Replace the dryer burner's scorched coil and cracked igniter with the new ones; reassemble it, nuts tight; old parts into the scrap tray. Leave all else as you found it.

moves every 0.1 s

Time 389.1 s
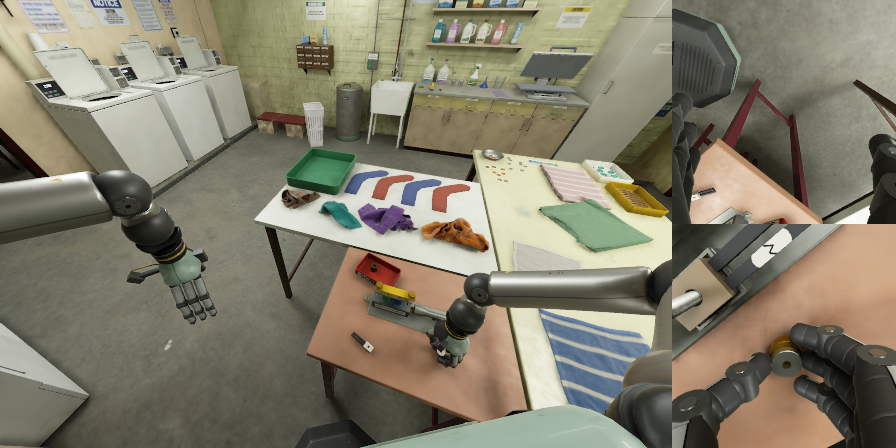C544 R584695310504600496563494423021t500482645i523514646m500520648r477514646e631572290 L413633325500600501458500591126t500576645i523426647m500426647r477426647e372537269

R500499499500501500500i500501500r500501500
Rt500499500i500502500m500501500r500502500
R500497499t500499500
R500486499t500497500i500504500m500503500r500504500
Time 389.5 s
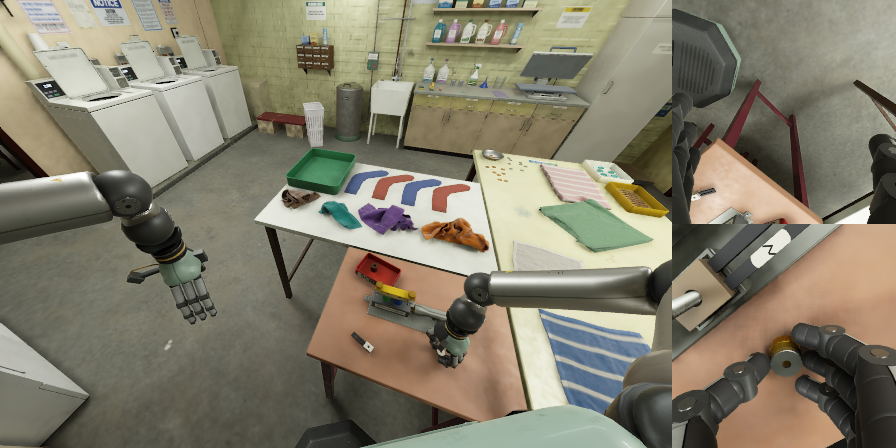C544 R584695310504600496563494422023t500481645i523515646m500521648r477515646e631572290 L413633325500600501459500591126t500576645i523426647m500426647r477426647e372537269

R500473500501501500500t500494499i500508500m500505499r500508500
R501464503501507500500m500504499
R503461508500514500500t500496500m500501499e508482492
R506469514499524500500i500503500
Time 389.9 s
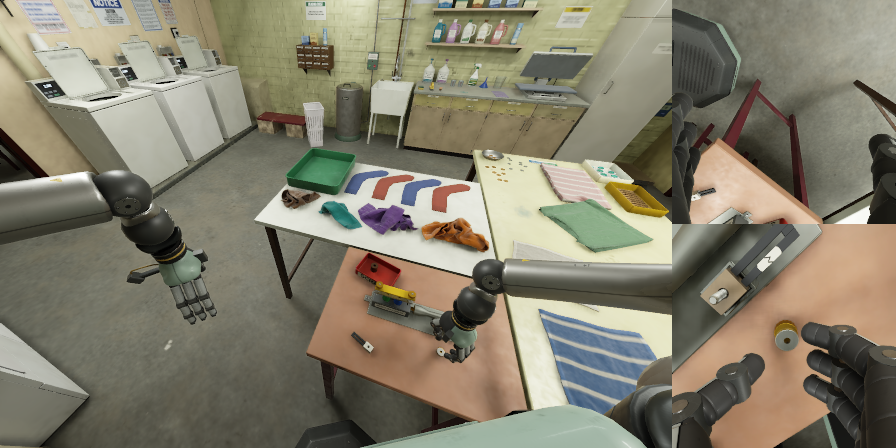C544 R585681312503600496554495416032t500476645i523522646m500525647r477522646e635565285 L413633325500600501459500591126t500576645i523426647m500426647r477426647e372537269

R508480519500535500500r500502501
R510490522500543500500m500499500
R511496524500546500500
R509502520500540500500
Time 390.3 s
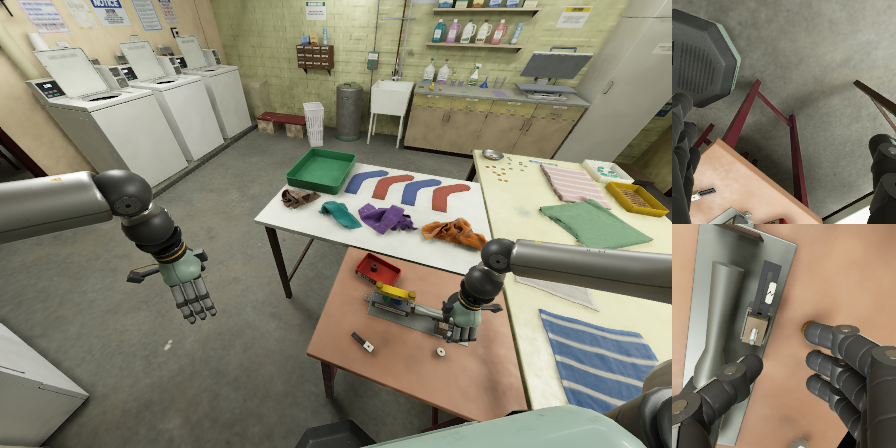C544 R589675322500600495498495400032t500475645i523524646m500524647r477524647e636564284 L413633325500600500459500591126t500576645i523426647m500426647r477426647e372537269

R507508516500532500500
R504516509500518500500
R502522504
R500524500500501500500
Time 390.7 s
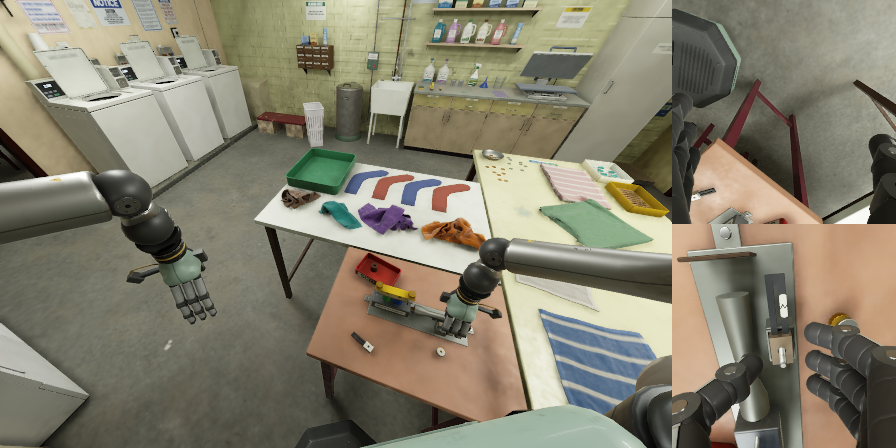C544 R591682327498600495468495405032t500475645i523524646m500524647r477524647e634566287 L413633325500600501459500591126t500576645i523426647m500426647r477426647e372537269

R500521499e492507511
R500512498
hold
hold
